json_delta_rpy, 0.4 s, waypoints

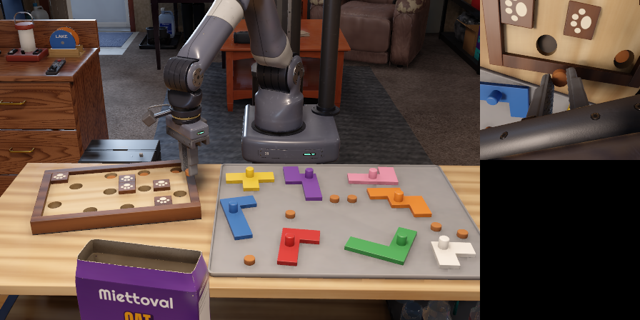R 490 -216 937, 0 1 -100, -78 -63 -1, 20. Base. Camera 1685 -47 1548, -90 -4 -44, -4 100 -1

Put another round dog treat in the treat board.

{"arm": {"position": {"x": 6.4, "y": -96.9, "z": -3.8}, "rotation": {"roll": -0.7, "pitch": 0.0, "yaw": -6.9}, "grip": 0.17}, "base": {"forward": -0.1, "left": -1.0, "turn_left": 0.0}}
